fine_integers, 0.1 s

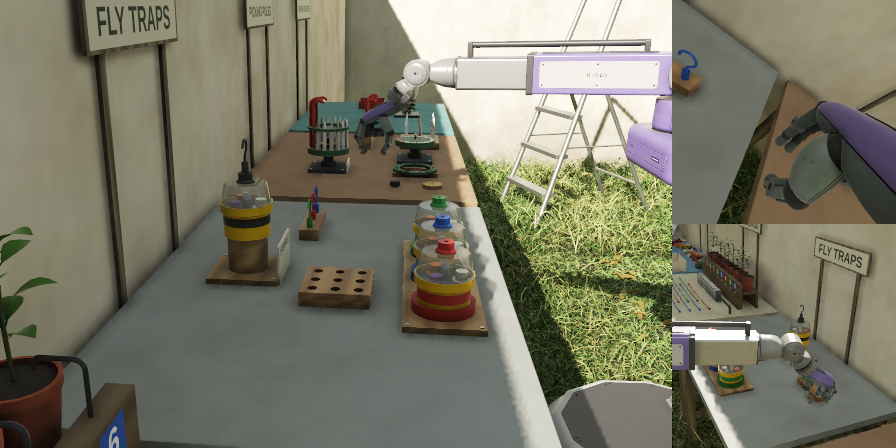R 764 -193 149, 0 0 -100, 98 -22 0, 37, tips 15 21 122, 23 73 123, 7 73 123, -9 31 79, -18 32 70. Base. Camera 766 1631 521, 5 -95 -30, -100 -5 0
76393,-19323,14863,24484,19680,-62,3728,1501,2115,12170,2349,7339,12297,686,7347,12290,-871,3130,7852,-1795,3194,6992,0,0,0

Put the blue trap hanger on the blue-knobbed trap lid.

80612,-13758,14307,24221,19923,-3,3769,1516,2049,12175,2342,7410,12314,683,7353,12287,-823,3161,7715,-1751,3268,7013,-7,-10,0
